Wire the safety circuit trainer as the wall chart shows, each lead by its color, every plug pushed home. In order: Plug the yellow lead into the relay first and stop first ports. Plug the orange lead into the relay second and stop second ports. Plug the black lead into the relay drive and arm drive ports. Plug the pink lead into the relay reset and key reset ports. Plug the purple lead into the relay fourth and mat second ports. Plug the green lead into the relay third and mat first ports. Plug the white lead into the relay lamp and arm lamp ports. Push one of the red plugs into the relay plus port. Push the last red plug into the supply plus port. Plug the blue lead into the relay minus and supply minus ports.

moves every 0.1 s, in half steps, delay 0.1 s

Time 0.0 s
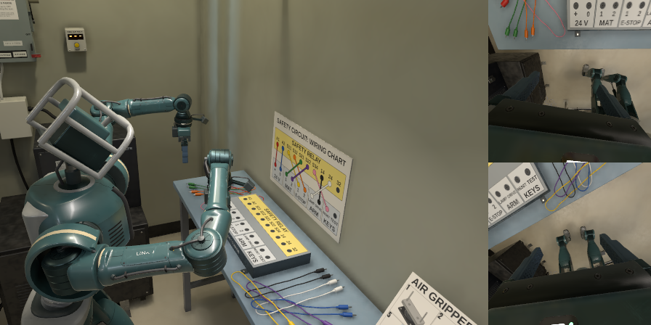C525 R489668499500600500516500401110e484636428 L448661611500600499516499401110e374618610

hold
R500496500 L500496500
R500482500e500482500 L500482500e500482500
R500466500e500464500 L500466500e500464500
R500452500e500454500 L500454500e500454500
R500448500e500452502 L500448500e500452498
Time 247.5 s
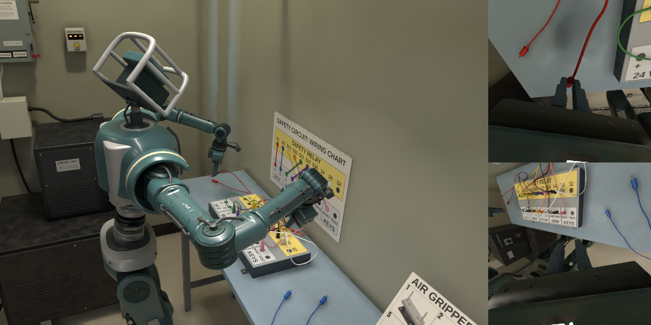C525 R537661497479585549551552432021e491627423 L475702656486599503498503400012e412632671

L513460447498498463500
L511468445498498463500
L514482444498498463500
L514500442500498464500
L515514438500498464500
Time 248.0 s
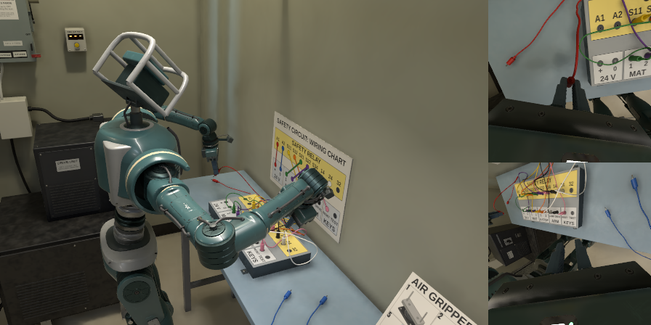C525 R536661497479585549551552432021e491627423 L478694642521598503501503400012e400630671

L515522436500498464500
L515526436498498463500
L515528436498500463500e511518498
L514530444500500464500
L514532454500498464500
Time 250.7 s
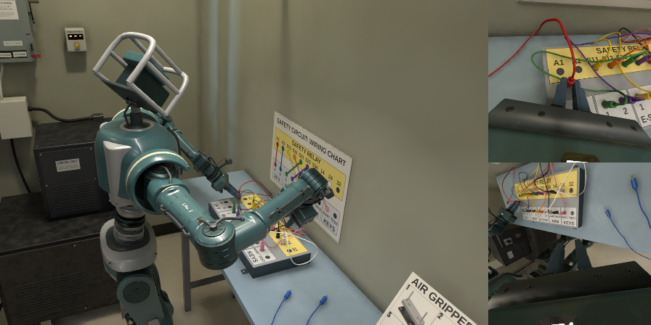C525 R537661497480585549551552432021e491627423 L505712625572570503505500400012e413645669

L518498511
L507492505
L500480502
L499470504
L505478509
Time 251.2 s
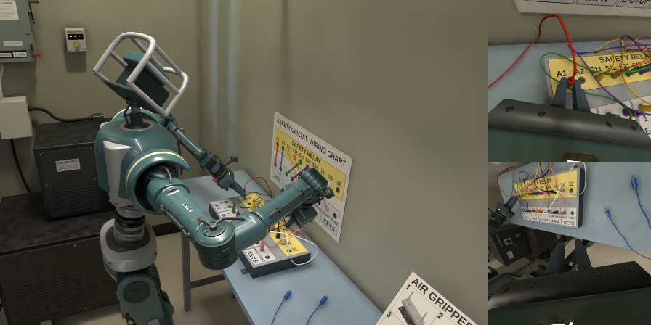C525 R537661497479585549551552432021e491627423 L509710627572570503505500400012e415644669

L510492512
L510508512
L507516509
L503514505
hold
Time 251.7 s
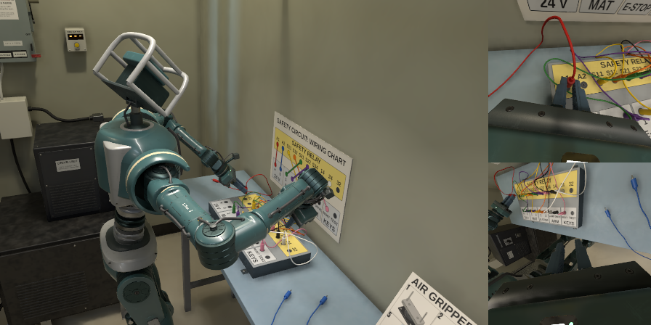C525 R537661497479585549551552432021e491627423 L511709630572570503505500400012e415643670

hold
hold
L500508500
L498516500
L486514502
L475506506
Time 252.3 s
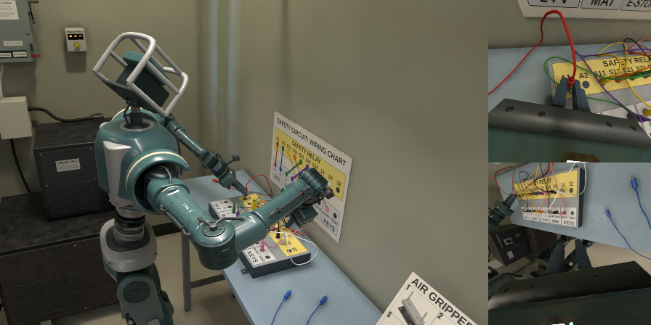C525 R537661497479585549551552432021e491627423 L511711630572570503505500400012e415644669

L477500506
L491498503
L513492496
L528486493
L521490494
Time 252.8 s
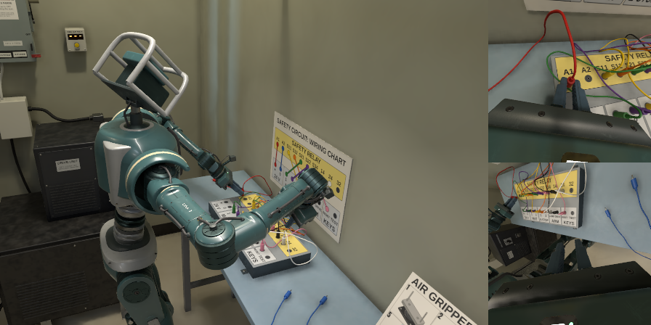C525 R537661497480585549551552432021e491627423 L508711631572570503505500400012e412644670

hold
hold
L500500500
hold
L500504500
L500510500
